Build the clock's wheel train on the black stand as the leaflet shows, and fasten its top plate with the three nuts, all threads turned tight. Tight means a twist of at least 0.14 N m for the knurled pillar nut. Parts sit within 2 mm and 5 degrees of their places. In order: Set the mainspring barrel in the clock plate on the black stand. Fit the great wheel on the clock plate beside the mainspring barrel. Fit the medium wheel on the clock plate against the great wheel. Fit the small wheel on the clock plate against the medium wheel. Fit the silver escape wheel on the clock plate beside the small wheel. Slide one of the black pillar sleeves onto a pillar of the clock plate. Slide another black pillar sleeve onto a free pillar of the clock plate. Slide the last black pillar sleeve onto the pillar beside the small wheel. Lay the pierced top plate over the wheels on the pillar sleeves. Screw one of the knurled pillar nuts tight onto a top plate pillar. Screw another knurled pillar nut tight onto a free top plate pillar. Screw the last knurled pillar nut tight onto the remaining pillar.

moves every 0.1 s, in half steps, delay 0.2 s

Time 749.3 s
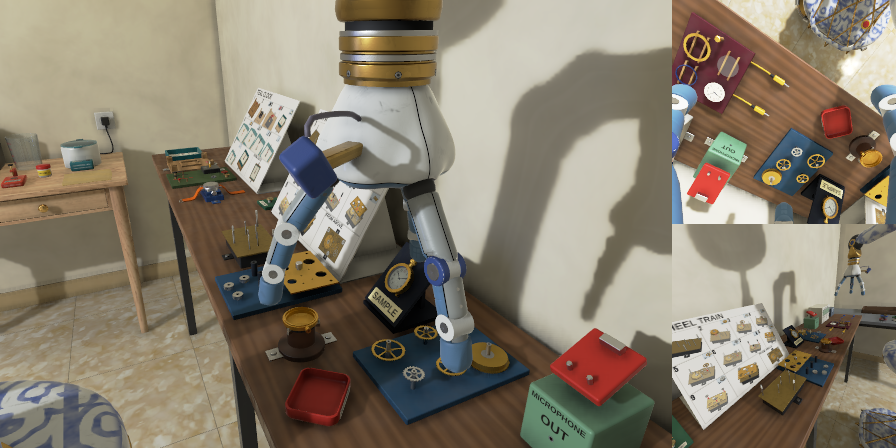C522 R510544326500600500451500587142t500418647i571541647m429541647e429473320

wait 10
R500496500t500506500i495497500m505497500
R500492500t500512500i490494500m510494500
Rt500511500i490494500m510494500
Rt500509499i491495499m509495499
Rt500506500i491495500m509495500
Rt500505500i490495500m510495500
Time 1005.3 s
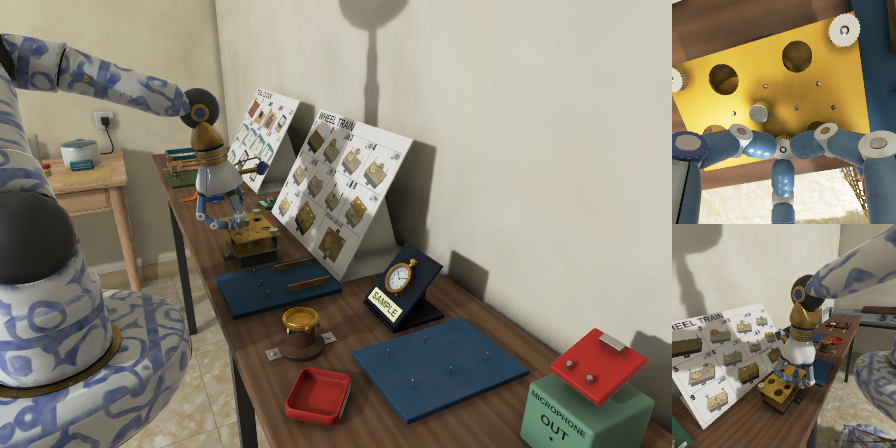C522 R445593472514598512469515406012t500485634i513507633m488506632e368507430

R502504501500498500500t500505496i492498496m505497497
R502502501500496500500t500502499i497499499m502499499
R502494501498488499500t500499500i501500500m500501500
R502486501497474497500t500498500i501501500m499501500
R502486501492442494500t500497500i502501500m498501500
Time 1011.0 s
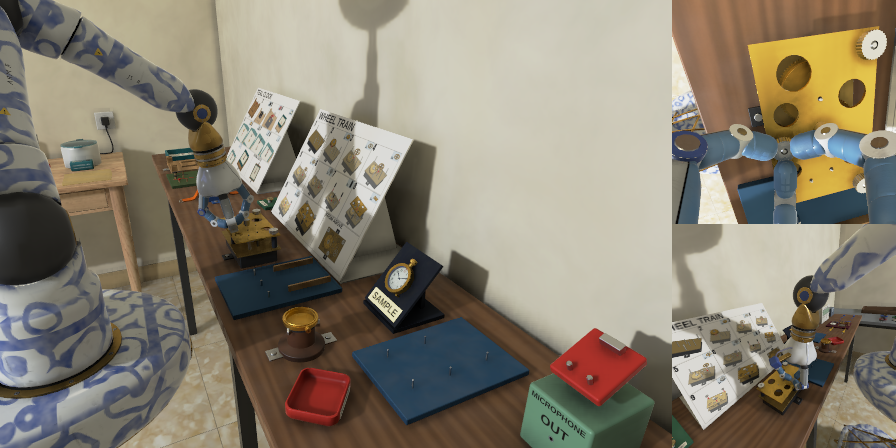C522 R445593472515598513591492459013t500485632i513507633m488508631e378493422

R499504502517612514500
R499504502516612516500e464546525
R499504502516612516500
R499504502515604513500m504494497
R499504502509564508500
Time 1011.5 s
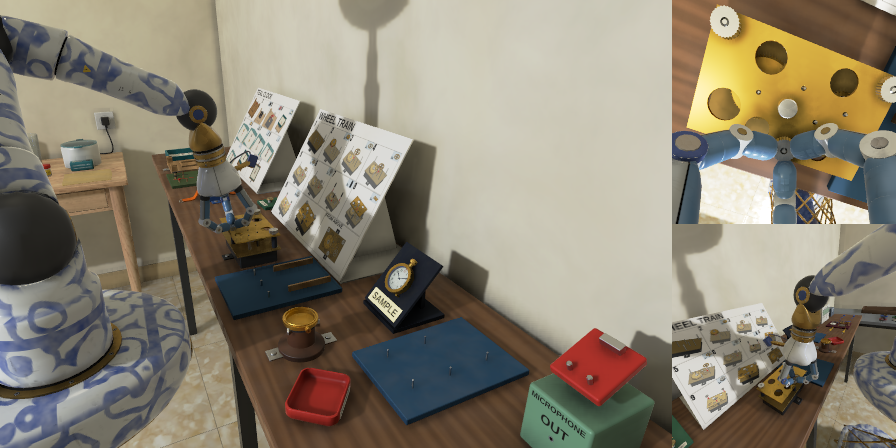C522 R445593472515598513497514401013t500485633i513507632m488507631e369504428

R499504502503522503500
Rt500505496
hold
Rt500504497i494499497m503496498
Rt500501499i498499499m501499499
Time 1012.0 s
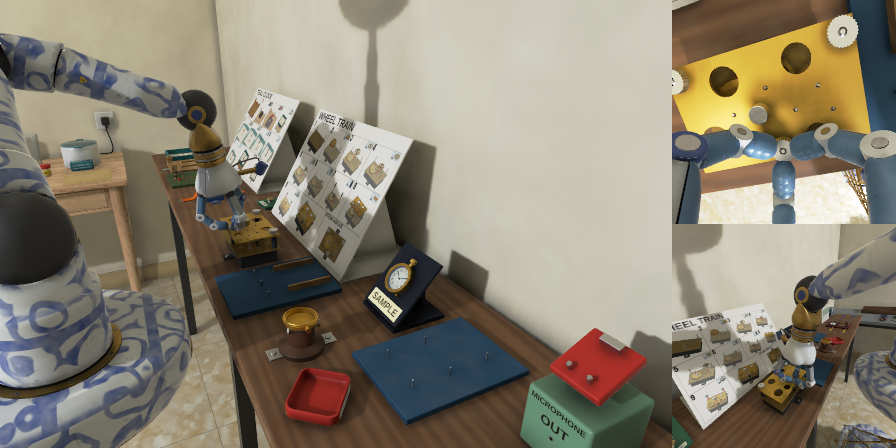C522 R445593472515598513469518407013t500485633i513507632m488507631e367506429

R500504503497492500500t500499500i501500500m499500500
R500504503490458502500t500498500i501501500m499501500
R500504503482424503500t500497500i502501500m498501500e538480508
R502502501481408505500t500497500i502501500m497502500
R502502501481404508500t500495500i505502500m495503500
R503500500482404509500i505502501m496502501e552478506
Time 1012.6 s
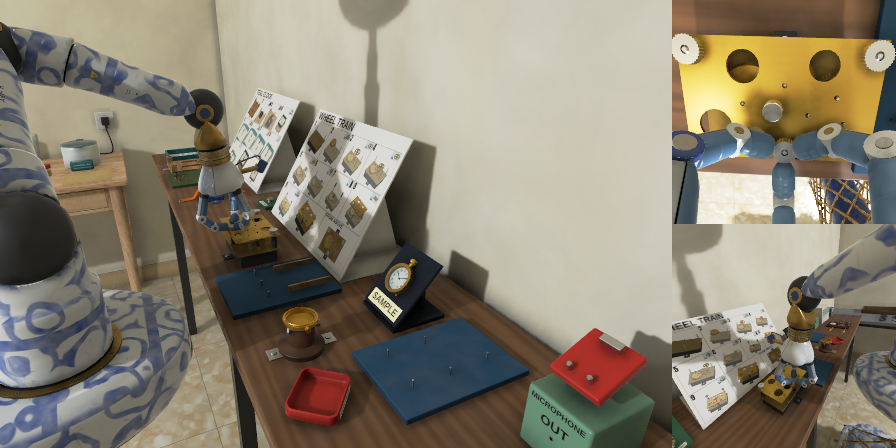C522 R445594472508599508515506401017t500483633i515508632m486508631e374502430

R503498500487412510500i503502501
R500498500494446508500i501501501m499501501
hold
R500500500500498500500
hold
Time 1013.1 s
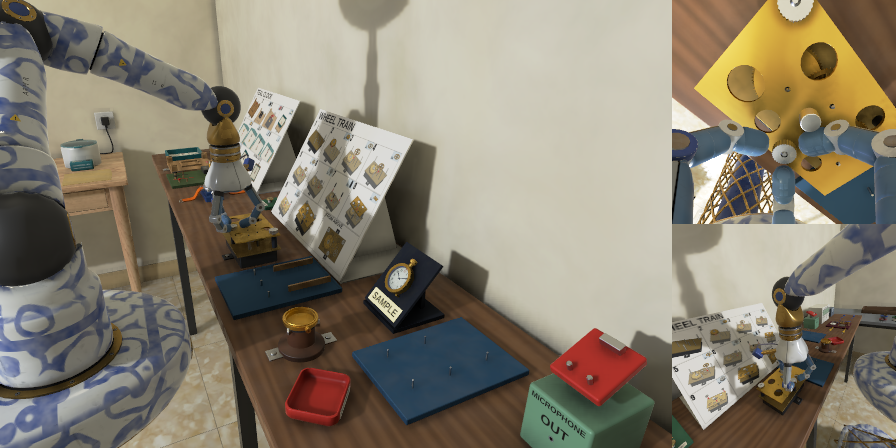C522 R445594472500600500568500427026t500478633i519511633m482510632e384498431

Rt500504500i497499500m502499501
Rt500506500i495498500m504498501
hold
Rt500505500i496497500m505497500
Rt500504500i496497500m505497500
Rt500502500i496497500m501499499
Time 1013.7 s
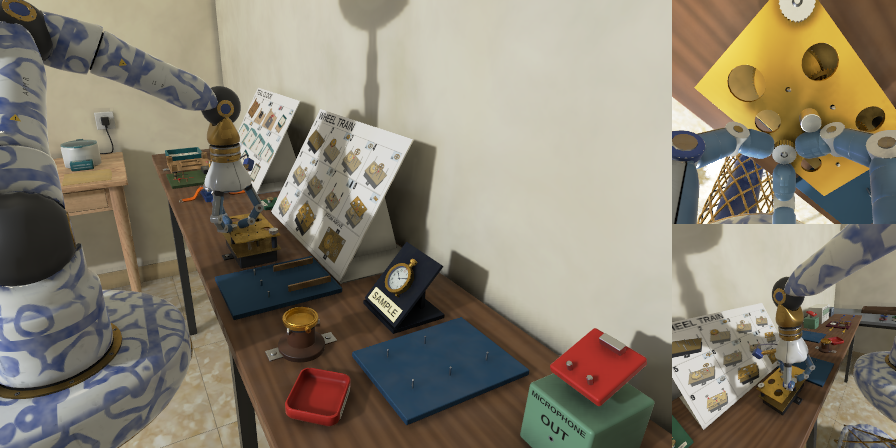C522 R445594472500600500568500427017t500484633i514509633m485509633e383498431

Rt500501498i497498498m504498497
Rt500505495i492496493m509495492
Rt500509493i488493490m513492490
Rt500505496i493496494m509495494
R500500500500504500500
R500500500500530500500t500506497i491495494m509494494
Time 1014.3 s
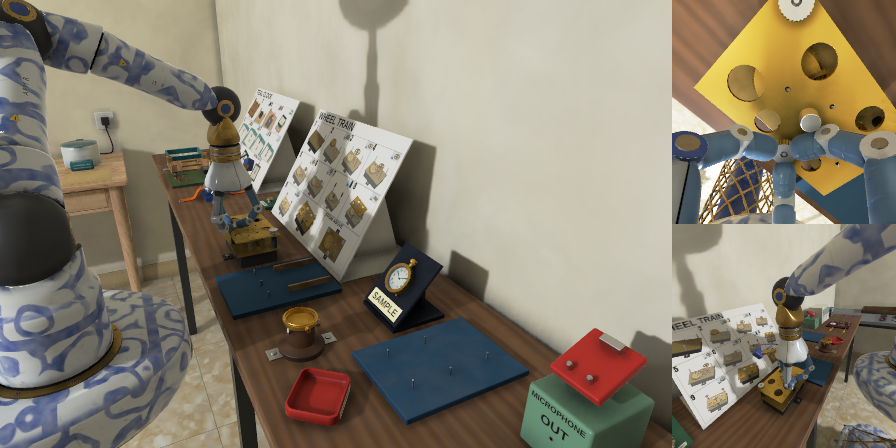C522 R445594472500600500568500427013t500486632i512507632m487508632e383498431

R498500499500558500500t500507496i491495493m510494493e481522513
R500500500500570500500i490495493m510493493
R499502502500570500500t500508495i488495492m511492492
R500502500500570500500i488494491
R498502499498572499500t500508495i487494491m512491491
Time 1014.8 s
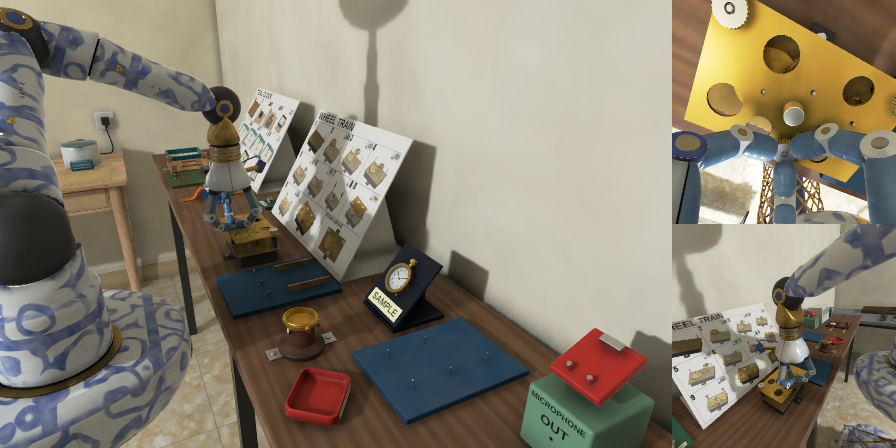C522 R445594472500600500526500403013t500486632i513507632m488508632e380503434

R498502499498572499500t500509494i486493490m512491490e480530515
R500502500500566500500i486493489m513491490
R499502502500540500500
R499502502499514502500
hold
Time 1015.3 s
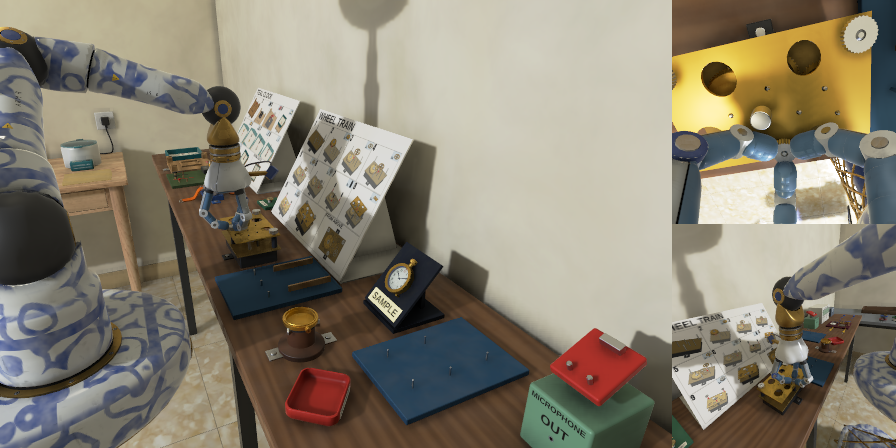C522 R445594472500600500468500405013t500486632i513507632m488508632e376508437

R500502500500500500500
Rt500507496i488495492m509492493
R500500500500498500500t500502499i496498498m503497498
R500500500500490500500t500499500i501500500m499500500
R500502500500458500500i501501500m499501500
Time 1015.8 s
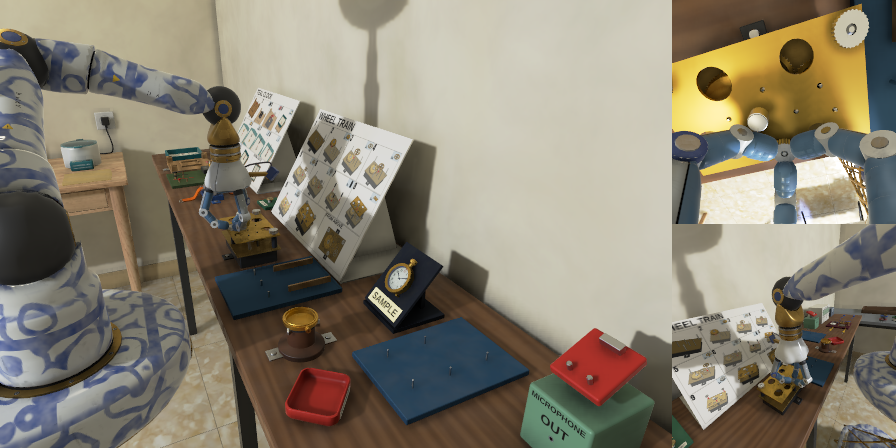C522 R445594472500600500468500405013t500486632i513507632m488508633e376509437

R500502500500424500500t500498500i502501500m498501500e513478490
R500500500500408500500t500497500i502501500m498502500
R500500500500406500500t500495500i505502500m496503500
R500500500502406501500i504503500m496502500e522470482
R500498500502412501500i502502500
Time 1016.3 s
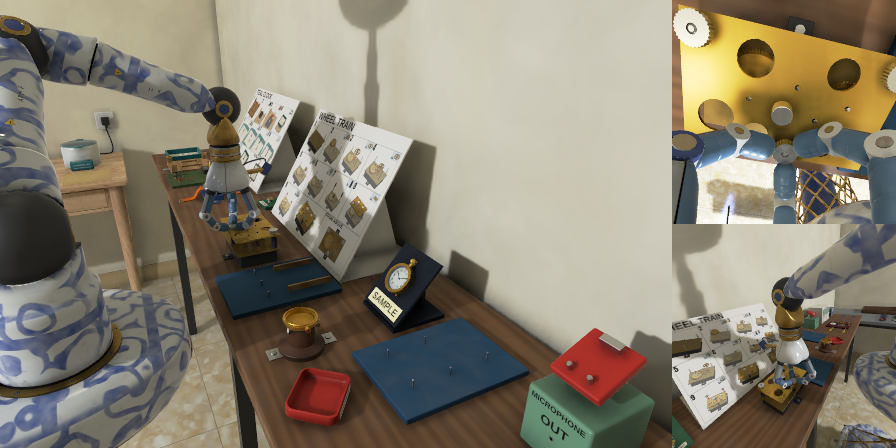C522 R445594472500600500532500405020t500482632i516508633m485510633e380502434

R500498500500444500500
hold
hold
hold
Rt500503501i497499500m502498500
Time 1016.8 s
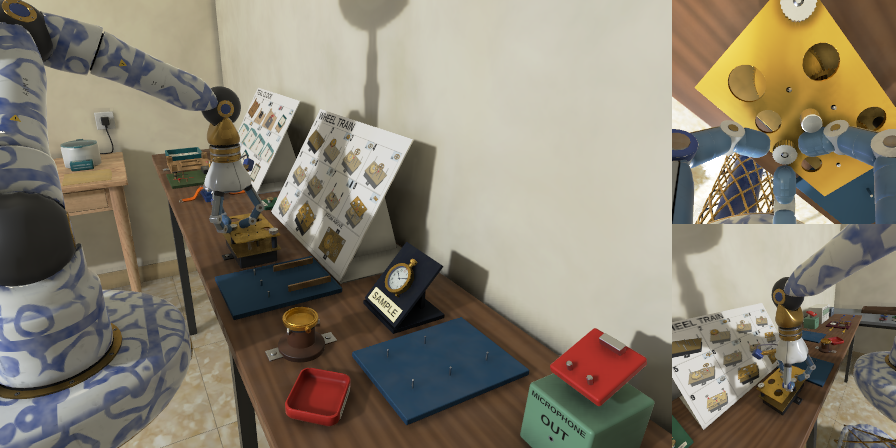C522 R445594472500600500568500427025t500480632i518510633m482511633e383498431

Rt500505501i496498500m504497500
Rt500505500i496498500m504497500
Rt500505500i496497500m504497500
Rt500504500i496497500m504497500
Rt500501500i498499500m501500500
Rt500502497i495497496m505497496
